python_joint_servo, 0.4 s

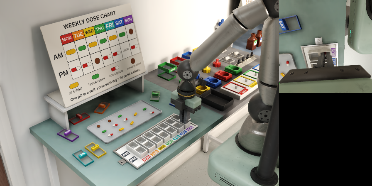R joints -31 -2 4 142 1 39 125, 271 165 873, 0 0 -100, -100 -1 0, 7. Torso joints 420. Base. Camera -356 1006 1616, 62 -60 -51, -70 -72 -1
arm.servo_j([-0.540, -0.028, 0.076, 2.484, 0.009, 0.687, 2.175])
arm.gripper.move(0.007)
torso.move(0.420)
base.move(0.000, 0.000, 0.000)

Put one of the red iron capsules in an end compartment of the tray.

arm.gripper.move(0.012)
